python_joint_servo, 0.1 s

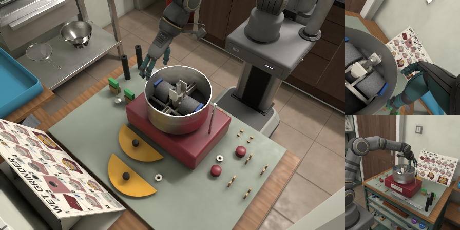R joints -11 26 -27 81 18 36 -22, 616 -84 247, 4 -14 -99, 100 -1 4, 72, tips 13 -2 104, 20 81 105, 5 85 105. Torso joints 534. Base. Camera 1038 337 828, -45 -38 -81, -65 76 0
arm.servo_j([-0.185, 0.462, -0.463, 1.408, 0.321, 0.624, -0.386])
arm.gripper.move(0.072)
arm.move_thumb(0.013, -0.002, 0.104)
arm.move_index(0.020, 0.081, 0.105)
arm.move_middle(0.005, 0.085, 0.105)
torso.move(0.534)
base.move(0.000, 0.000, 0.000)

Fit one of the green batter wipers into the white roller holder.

arm.servo_j([-0.029, 0.537, -0.419, 1.206, 0.411, 0.782, -0.475])
arm.gripper.move(0.050)
arm.move_thumb(0.013, 0.011, 0.104)
arm.move_index(0.020, 0.069, 0.105)
arm.move_middle(0.005, 0.072, 0.105)
